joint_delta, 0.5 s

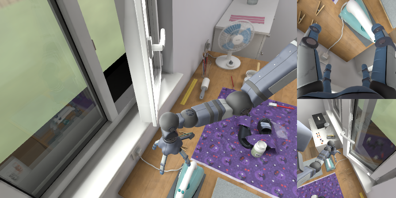R joints -44 39 59 0 -97 -46, 364 352 238, 0 0 -100, 0 100 0, 150, tips 0 -86 147, 86 0 147, 0 86 147, -86 0 147. Torso joints 636. Base. Camera 177 702 1018, 42 -56 -71, -86 -51 -11

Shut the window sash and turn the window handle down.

R499499501503499498500 B471500500
